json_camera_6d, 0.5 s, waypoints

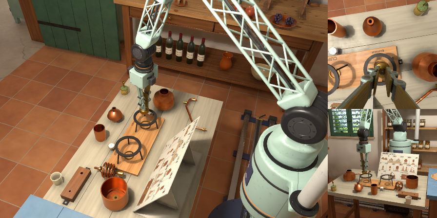R -102 -24 1493, -4 70 71, 60 -55 58, 17. Camera 1195, 3 -71 -70
{"arm": {"position": [-0.102, -0.024, 1.493], "rotation": [-0.802, -0.448, 0.396, 0.597, -0.554, 0.581], "gripper": 0.017}}

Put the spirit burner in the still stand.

{"arm": {"position": [-0.099, 0.018, 1.518], "rotation": [-0.810, -0.422, 0.408, 0.587, -0.555, 0.590], "gripper": 0.007}}
